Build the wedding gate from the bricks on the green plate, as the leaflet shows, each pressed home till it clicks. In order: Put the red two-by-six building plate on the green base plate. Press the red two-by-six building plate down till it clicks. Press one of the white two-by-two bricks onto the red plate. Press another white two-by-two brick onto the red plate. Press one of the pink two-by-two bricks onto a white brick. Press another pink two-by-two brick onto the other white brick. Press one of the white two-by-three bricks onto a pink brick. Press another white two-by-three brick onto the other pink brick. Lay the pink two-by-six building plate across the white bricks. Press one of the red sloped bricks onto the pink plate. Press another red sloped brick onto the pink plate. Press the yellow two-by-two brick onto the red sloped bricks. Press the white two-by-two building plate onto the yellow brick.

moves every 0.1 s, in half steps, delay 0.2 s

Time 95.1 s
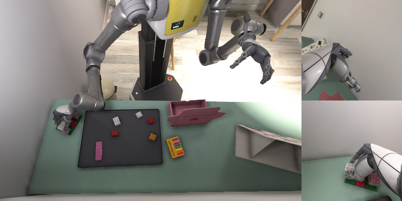C563 R391717319477584451409500542014t515530634i519571635m507548568r489546560e424688420 L597626348447520417417510555103t509510633i525388635m506387635r489387631e599702434

R499504503499504498500t503534487
R499506503t503534487
R501506502t503534487
Rt503534487
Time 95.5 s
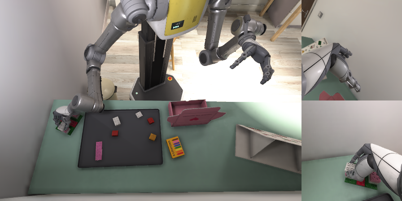C563 R391718319478585452411502546014t515530634i519571635m507548568r489546560e426689418 L597626348447520418417510555103t509510633i525388635m506387635r489387631e599702434

Rt504534487
Rt504534487
Rt504534487
Rt504534487
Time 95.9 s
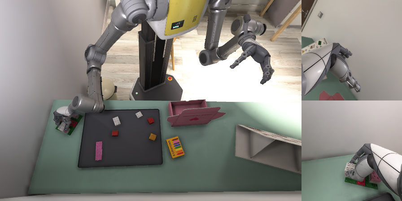C563 R391719319478585452411502546014t515530634i519571635m507548568r489546560e426690418 L597626348447520417417510555103t509510633i525388635m506387635r489387631e599702434

R501504502t504534487
R501510502t504534487
R502514504t504534487e498498501
R501518502t504534487
R499520503t504534487
R501520502t504534487i503467485
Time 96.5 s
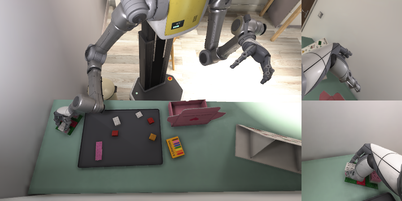C563 R391720319477585452411502546014t515530634i519571635m507548568r489546560e426690418 L598626349447520417417510555103t509510633i525388635m506387635r489387631e599702434

Rt504534487
Rt504534487
Rt503534487
Rt503534487
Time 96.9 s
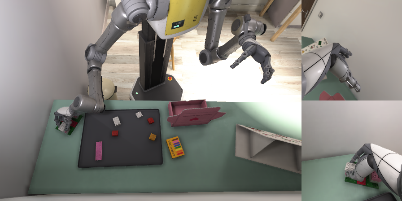C563 R391721319477584451411502546013t515530634i519571635m507548568r489546560e426690418 L598626349447520417417510555103t509510633i525388635m506387635r489387631e599702434

Rt503526491i502474490
R499508503t501509498i500491498
R499500503t500499500i500500501
R499498503i500501500
R501496502
Rt500500499i500501499
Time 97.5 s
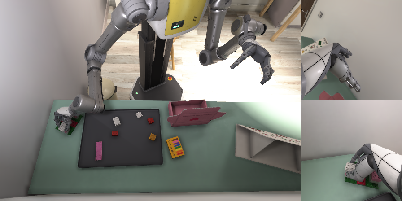C563 R391721319477585452411502546016t515528634i519572636m507548568r489546560e426690418 L597626348447520418417510555103t509510633i525388635m506387635r489387631e599702434

R502490504t500498500i500502500
R502480504t499493500i500507500m500499504r500499503
R501464502t498491500i498510500m500499506r500498506
R501436502496496502500t499493500i498507500m499500507r500497507e480482500
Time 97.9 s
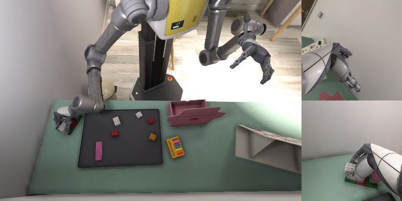C563 R391720319478585452411502546019t515527634i519574635m507548568r489546560e426690418 L597626348447520417417510555103t509510633i525388635m506387635r489387631e599702434

R498410501493490503500t500497500i498502500m499500507r500498507e471474504
R495394502491484504500m500500506r500499505e464468512
R495388502493482503500m500499505e462464508
R496388502498492501500r500500502e465466480
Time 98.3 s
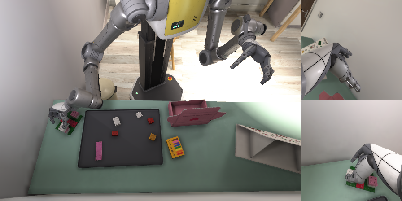C563 R390706319479583449409503542030t513519634i517582636m507548576r489543568e422687418 L597626348447520417417510555103t509510633i525388635m506387635r489387631e599702434

R501398502504506498500e475470452
R504422500507512497500
R504448500505510498500
R503474503
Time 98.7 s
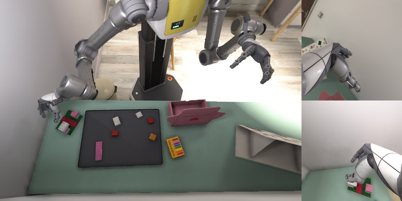C563 R390684319480583448408503539029t513519634i517582636m507547580r489543571e416680416 L597626349447520417417510555103t509510633i525388635m506387635r489387631e599702434

R502490504
hold
hold
hold
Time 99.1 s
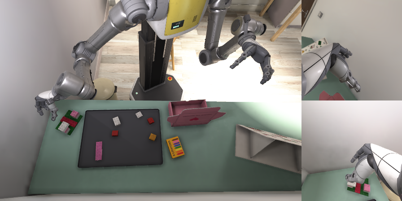C563 R390680319479584450409503542029t513519634i517582636m507547580r489543571e415678410 L597626349447520417417510555103t509510633i525388635m506387635r489387631e599702434

hold
R504498500500498500500
R517498484504490498500
R545500454507474495500e497490469
R581500421510456493500e495484450
R619500397512436493500e496478432
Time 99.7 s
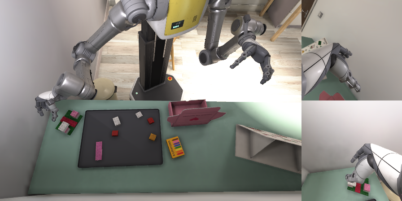C563 R392680317481585450408503540029t513519634i517582636m507547580r489543571e415678409 L597626349447520417417510555103t509510633i525388635m506387635r489387631e599702434

R660496381516418491500e497470414
R696490379518400492500e499458400
R725482392522386495500e501442388
R743478417522374501500e504428385
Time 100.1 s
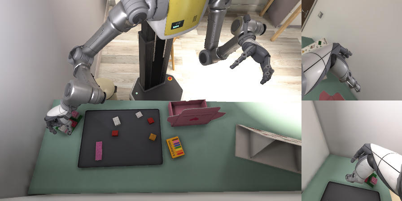C563 R415681297505589456400505500029t513519634i517582636m507547580r489543571e414674395 L597626348447520417417510555103t509510633i525388635m506387635r489387631e599702434

R748476452524368505500e506410384
R735478488525366507500e506392390
R707480524526368508500e508376400
R668480553526374508500e506362419
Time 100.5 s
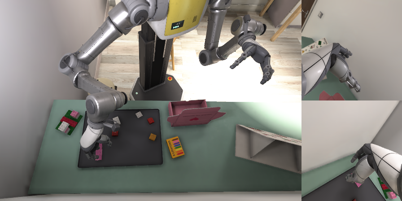C563 R464678280528595488433511427029t513519634i517582636m507547580r489543571e415659371 L597626348447520417417510555103t509510633i525388635m506387635r489387631e599702434

R622480573527384506500e505350437
R573480581527398501500e502346460
R532476582524414496500e496344486 Le499498498
R501468576523432488500e490344511
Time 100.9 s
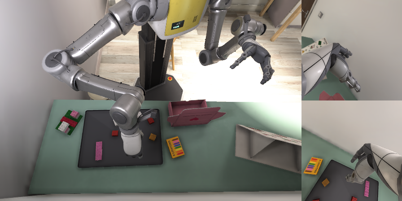C563 R498675290512595527510526404029t513519634i517582636m507547580r489543571e417632353 L597626348447520417417510555103t509510633i525388635m506387635r489387631e599702434

R478460569518448481500e486356532
R464452557513466475500e484374548
R457448547507480471500e480390564
R455446537501492467500
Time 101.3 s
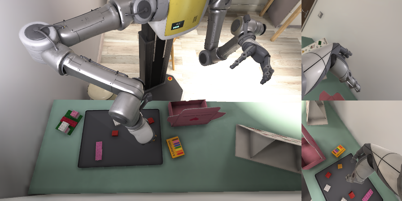C563 R500670306498590544557537426029t513519634i517582636m507547580r489543571e415601354 L597626348447520417417510555103t509510633i525388635m506387635r489387631e599702434

R457446526495502465500
R460450518492508466500e478446575
R464454512489512470500e479466571
R468462507489514474500e478480564
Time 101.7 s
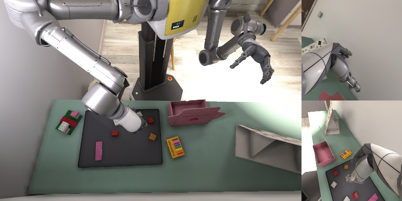C563 R492660313514588545569524432029t513519634i517582636m507547580r489543571e411580369 L597626349447520418417510555103t509510633i525388635m506387635r489387631e599702434

R472472506489514481500
R479478503491512484500
R488486503493508490500
R495492502
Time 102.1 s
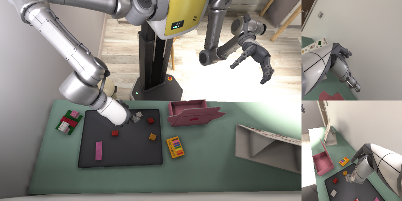C563 R486652314534587535565505425029t513519634i517582636m507547580r489543571e407575382 L597626348447520418417510555103t509510633i525388635m506387635r489387631e599702434

hold
hold
hold
R509506496500502500500
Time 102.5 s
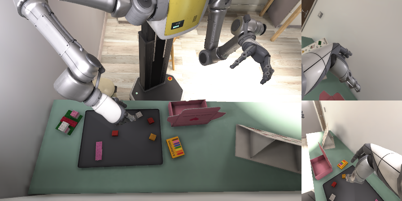C563 R484650314539587531563500422029t513519634i517582636m507547580r489543571e406574386 L597626348447520417417510555103t509510633i525388635m506387635r489387631e599702434

R519516487499504503500t500501500
R530534474498508505500
R540548463496512506500
R546564456495516504500
